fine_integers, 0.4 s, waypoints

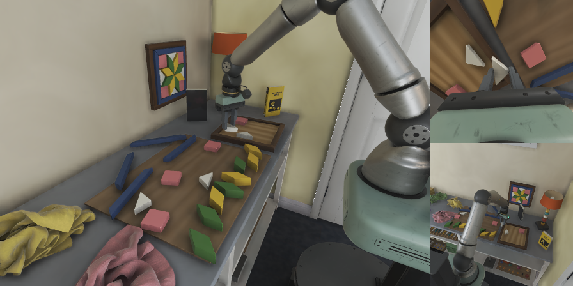R 572 -87 78, 0 0 -100, 42 91 1, 33. Base. Camera 246 719 446, 38 -80 -46, -90 -44 3
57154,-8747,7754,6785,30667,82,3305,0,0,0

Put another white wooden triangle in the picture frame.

53636,-24885,7368,969,31399,39,2712,-23,0,0
